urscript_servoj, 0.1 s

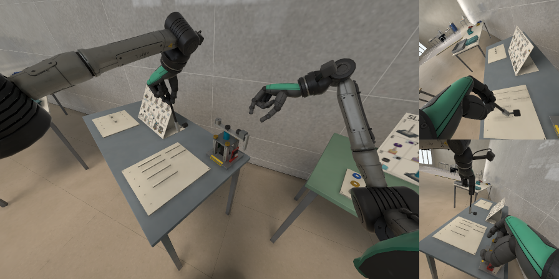R joints 41 43 3 98 88 -91 -5, 499 -264 1151, -4 48 -88, 81 53 25, 17, tips 15 24 124, 15 70 126, 7 43 74, -10 40 66, -22 39 59. L joints 107 5 -86 62 -119 104 -75, 612 20 1174, 13 -10 -99, -60 -80 0, 0, tips 16 -43 123, 24 -55 126, 6 -51 124, -10 -43 56, -22 -42 51. Torso joints 305. Base. Head -12 34. Camera 118 -16 1373, 77 -17 -62, -20 -98 1
servoj([0.7069, 0.7555, 0.0529, 1.7121, 1.5317, -1.5867, -0.0888]) # right
rq_move(209) # right
set_thumb([0.015, 0.024, 0.124]) # right
set_index([0.015, 0.070, 0.126]) # right
set_middle([0.007, 0.043, 0.074]) # right
set_ring([-0.010, 0.040, 0.066]) # right
set_little([-0.022, 0.039, 0.059]) # right
servoj([1.8741, 0.0944, -1.4991, 1.0767, -2.0821, 1.8095, -1.3085]) # left
rq_move(255) # left
set_thumb([0.016, -0.043, 0.123]) # left
set_index([0.024, -0.055, 0.126]) # left
set_middle([0.006, -0.051, 0.124]) # left
set_ring([-0.010, -0.043, 0.056]) # left
set_little([-0.022, -0.042, 0.051]) # left
set_torso([0.305])
set_base([0.000, 0.000, 0.0000])
set_head([-0.2024, 0.5992])

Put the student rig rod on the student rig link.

servoj([0.6976, 0.7586, 0.0634, 1.7192, 1.5360, -1.5866, -0.0891]) # right
set_ring([-0.010, 0.040, 0.065]) # right
set_little([-0.021, 0.039, 0.059]) # right
servoj([1.8766, 0.0934, -1.4988, 1.0844, -2.0823, 1.8154, -1.3021]) # left
set_thumb([0.015, -0.048, 0.121]) # left
set_index([0.022, -0.051, 0.124]) # left
set_middle([0.006, -0.050, 0.123]) # left
set_ring([-0.010, -0.044, 0.056]) # left
set_little([-0.022, -0.041, 0.052]) # left
set_base([0.014, 0.012, 0.0576])
